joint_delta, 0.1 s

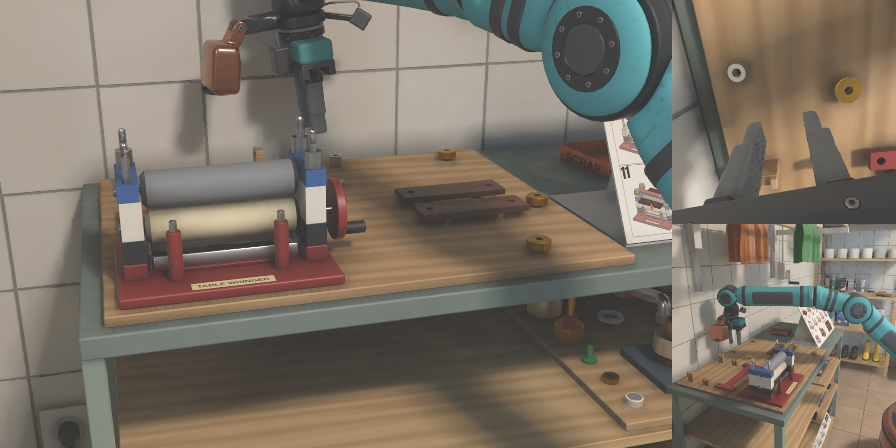R joints -14 44 46 -7 91 -77, 1028 206 855, 0 -12 -99, -100 -1 0, 32. Camera -106 592 1149, 88 -32 -35, -35 -94 -1

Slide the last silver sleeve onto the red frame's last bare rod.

R509502522492460371500
